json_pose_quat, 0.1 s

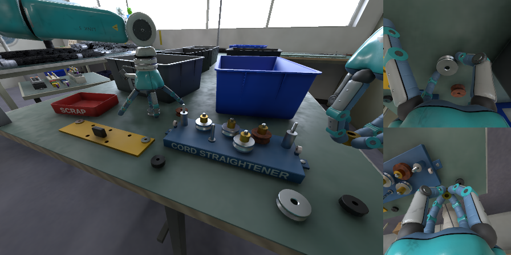R 386 -110 102, 0 1 -100, -91 -42 0, 10, tips 0 -12 122, 11 0 122, 0 12 122, -13 0 123. L 503 301 12, 0 -1 -100, 69 72 -1, 45, tips 0 29 123, 96 0 108, 0 -29 123, -96 0 109. Base. Head 22 32. Camera 161 33 213, 78 31 -54, 37 -93 0
{"right": {"position": [0.386, -0.110, 0.102], "rotation": [0.001, -0.841, 0.541, 0.004], "gripper": 0.010, "thumb": [0.000, -0.012, 0.122], "index": [0.011, 0.000, 0.122], "middle": [0.000, 0.012, 0.122], "ring": [-0.013, 0.000, 0.123]}, "left": {"position": [0.503, 0.301, 0.012], "rotation": [0.002, 0.372, 0.928, -0.006], "gripper": 0.045, "thumb": [0.000, 0.029, 0.123], "index": [0.096, 0.000, 0.108], "middle": [0.000, -0.029, 0.123], "ring": [-0.096, 0.000, 0.109]}, "base": [0.000, 0.000, 0.000], "head": [0.378, 0.566]}

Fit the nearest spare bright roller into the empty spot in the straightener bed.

{"right": {"gripper": 0.000, "thumb": [-0.001, 0.009, 0.108], "index": [-0.017, -0.002, 0.101], "middle": [-0.002, -0.016, 0.102], "ring": [0.017, -0.002, 0.101]}, "left": {"position": [0.503, 0.301, 0.013], "gripper": 0.036, "thumb": [0.000, 0.025, 0.123], "index": [0.097, 0.000, 0.109], "middle": [0.000, -0.024, 0.123]}}
